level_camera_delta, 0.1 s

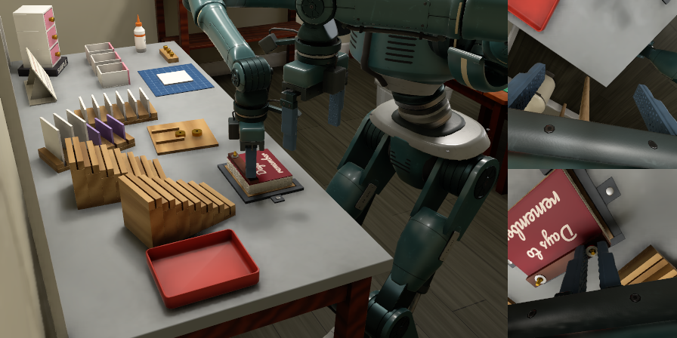R -5 608 1038, -1 100 1, 5 1 -100, 14. L 98 423 852, 0 100 -1, 67 1 74, 110. Base. Camera 1464, 0 51 86, 100 0 0

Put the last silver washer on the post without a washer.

R500503500500500500493 L500500500 B500500500
